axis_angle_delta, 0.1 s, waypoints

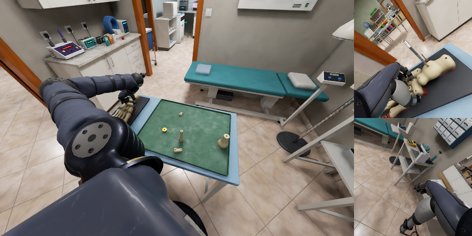R 383 -492 285, 0 0 -100, 99 -17 0, 96, tips 15 -12 123, 21 106 124, 4 106 125, -13 107 122, -28 104 102. L 240 729 73, -2 1 -100, 60 -80 -2, 28, tips 15 -17 124, 15 -76 125, 7 -44 67, -10 -40 60, -21 -39 55. Base. Head 51 48. Camera 100 61 591, 43 52 -74, 77 -63 0

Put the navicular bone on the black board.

right position: 0.0 0.0 0.0; rotation: 0.54 -0.27 0.80 0.1; thumb: 0.0 0.0 0.0
left position: 0.0 -0.1 0.1; rotation: -0.64 0.06 -0.76 0.7; gripper: 1.4; thumb: 0.1 -0.7 -0.1; index: 0.1 0.7 -0.1; middle: 0.0 0.0 0.0; ring: 0.0 0.0 -0.1; little: 0.1 0.0 0.0
base: 0.0 0.0 0.1
head: -1.0 0.0
